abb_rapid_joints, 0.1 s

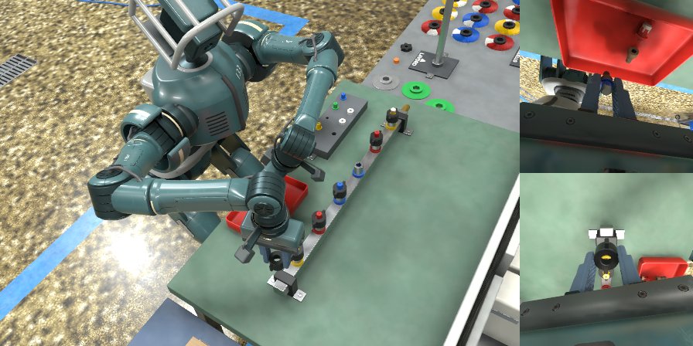R joints 133 48 -122 81 -64 96 -77, 494 -333 155, 0 0 -100, -97 -23 0, 31. L joints 113 -11 -101 67 -36 93 -106, 330 -131 95, -47 0 -88, 1 -100 -1, 18. Torso joints 247. Base. Camera 829 -722 986, -44 50 -74, 82 56 -11
T_ROB_R: MoveAbsJ [132.5,48.2,-122.1,81.1,-63.9,95.8,-76.9], vmax, fine, tool0;
T_ROB_R: g_MoveTo 31.3;
T_ROB_L: MoveAbsJ [112.6,-10.8,-101.3,66.7,-36.4,93.4,-105.6], vmax, fine, tool0;
T_ROB_L: g_MoveTo 18.0;
Set_torso [247.0];
Set_base [0.0,0.0,0.0];

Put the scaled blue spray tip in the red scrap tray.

T_ROB_R: g_MoveTo 0.4;
T_ROB_L: MoveAbsJ [112.2,-10.8,-101.5,67.0,-36.7,93.0,-105.6], vmax, fine, tool0;
T_ROB_L: g_MoveTo 8.2;
Set_base [0.1,-0.1,0.0];
